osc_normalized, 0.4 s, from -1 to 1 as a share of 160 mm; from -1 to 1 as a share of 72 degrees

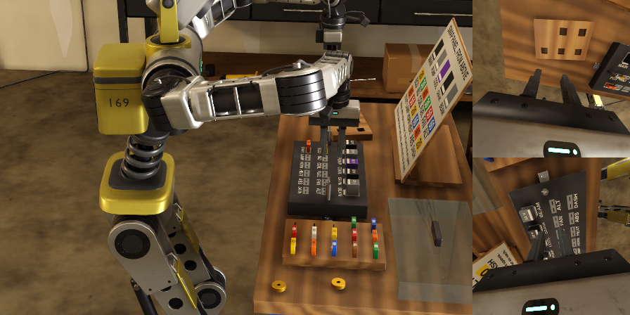R 409 -91 124, 0 0 -100, -99 13 0, 26. L 460 327 168, 0 0 -100, -13 -99 0, 39. Base. Camera 160 -1653 913, 2 89 -46, 100 -2 0

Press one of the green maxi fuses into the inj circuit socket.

[0.121, -0.677, -0.017, 0.000, 0.000, 0.000, 0.53, 0.000, 0.000, 0.000, 0.000, 0.000, 0.000, 0.30, 0.000, 0.000, 0.000]
